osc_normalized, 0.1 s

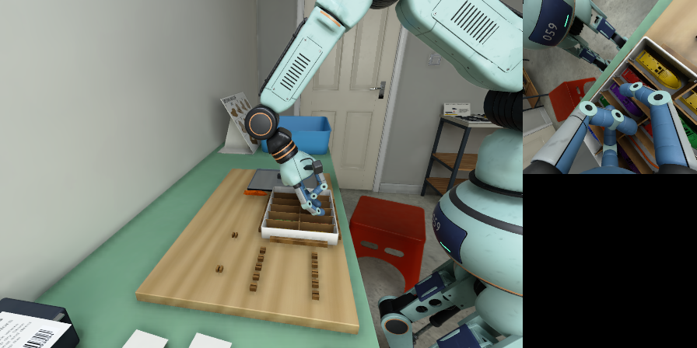R 355 35 873, -59 -4 -81, 79 17 -58, 35, tips 0 27 106, 22 12 147, -21 13 147. Base. Camera 378 592 1181, 21 -90 -39, -97 -22 -2

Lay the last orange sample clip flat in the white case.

[0.012, -0.007, 0.056, 0.000, 0.000, -0.014, 0.50, 0.000, 0.000, 0.000, 0.000, 0.000, 0.000, 0.000, 0.000, 0.000, 0.000, 0.000, 0.000]
